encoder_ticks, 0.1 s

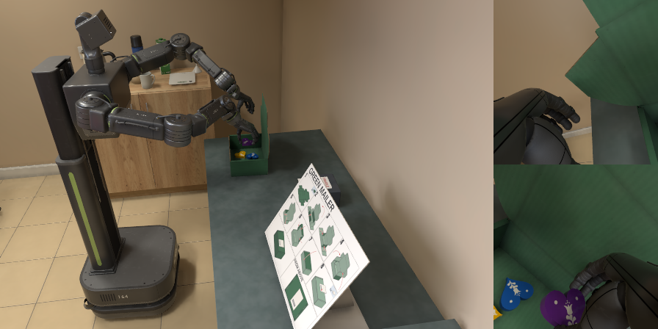R joints 81 19 -90 83 47 -71 72, 618 -17 878, 0 0 -100, 100 0 0, 42, tips 13 13 104, 18 67 105, 3 68 106, -10 62 102, -23 63 92. L joints 108 29 -122 89 67 -69 98, 623 179 918, 0 0 -100, -86 -51 0, 56, tips 13 -5 105, 18 -74 105, 3 -74 105, -11 -74 102, -23 -74 92. Torso joints 667. Base. Camera 546 -1456 1662, 4 85 -53, 100 -6 -3
2970,2259,1023,2990,2579,1236,2864,42,13,13,104,18,67,105,3,68,106,-10,62,102,-23,63,92,3274,2382,662,3065,2810,1265,3167,56,13,-5,105,18,-74,105,3,-74,105,-11,-74,102,-23,-74,92,667,0,0,2048

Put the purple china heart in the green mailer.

2970,2259,1023,2991,2579,1235,2864,27,13,31,101,18,57,104,4,61,104,-10,62,102,-23,63,92,3274,2382,662,3065,2810,1265,3167,56,13,-5,105,18,-74,105,3,-74,105,-11,-74,102,-23,-74,92,667,0,0,2048
